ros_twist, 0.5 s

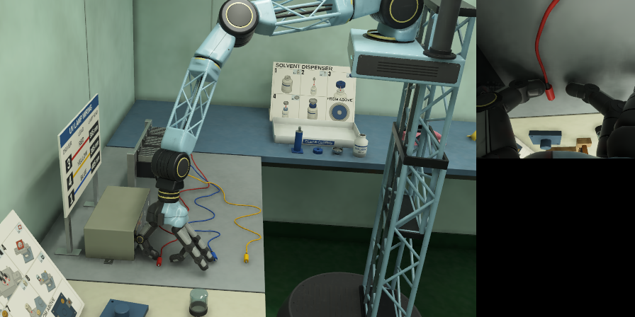R 638 526 7, 0 22 -97, -100 4 1, 30, tips 0 -28 159, 30 126 156, 0 26 160, -30 124 158. Camera 289 1747 898, 12 -91 -41, -99 -15 6

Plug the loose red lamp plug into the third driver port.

twist: {linear: {x: -0.019, y: -0.006, z: 0.000}, angular: {x: -0.07, y: 0.00, z: 0.43}}
gripper: {position: 0.040}
thumb: {thumb_x: 0.000, thumb_y: -0.001, thumb_z: -0.003}
index: {index_x: 0.000, index_y: -0.003, index_z: 0.002}
middle: {middle_x: 0.000, middle_y: 0.000, middle_z: 0.000}
ring: {ring_x: 0.000, ring_y: 0.002, ring_z: -0.002}
